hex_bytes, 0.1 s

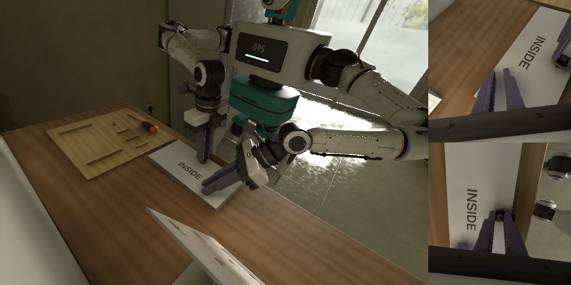R 9 388 488, 2 100 2, 67 -3 74, 17. L 27 404 366, -70 71 0, 0 0 100, 16. Base. Camera 438, 6 57 82, 99 -11 0

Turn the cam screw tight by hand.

7FF8008007FE811571DE3800800800800800800DF8800800800
